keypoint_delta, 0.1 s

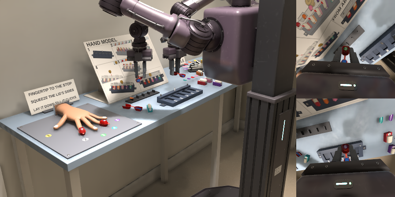R 116 389 1415, 0 100 0, 77 0 63, 24. L -46 388 1371, 0 100 0, 99 0 -14, 24. Base. Camera 493, -1 34 94, 100 3 0

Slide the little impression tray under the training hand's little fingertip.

R501500500503500503496500498 L501500500495500501504500500 B482518561
